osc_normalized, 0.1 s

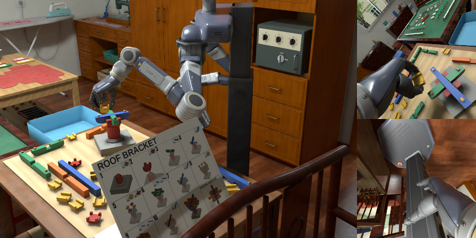R 84 -82 763, -42 90 -13, -31 -27 -91, 96, tips 15 -12 123, 21 106 124, 4 106 125, -13 107 122, -28 104 102. L 405 421 1016, 3 1 -100, -95 -32 -3, 31, tips 15 -23 124, 24 -68 126, 6 -69 125, -10 -42 56, -22 -42 51. Base. Camera -142 1844 1606, 16 -90 -40, -99 -16 -3

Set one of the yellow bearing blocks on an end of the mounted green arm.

[0.000, 0.000, 0.000, 0.000, 0.000, 0.000, -1.00, 0.000, 0.000, 0.000, 0.000, 0.000, 0.000, 0.000, 0.000, 0.000, 0.000, 0.000, 0.000, 0.000, 0.000, 0.000, -0.055, -0.027, 0.050, 0.003, -0.003, 0.084, 0.65, 0.000, 0.000, 0.000, 0.000, 0.000, 0.000, 0.000, 0.000, 0.000, 0.000, 0.000, 0.000, 0.000, 0.000, 0.000, 0.000, 0.000, 0.000]
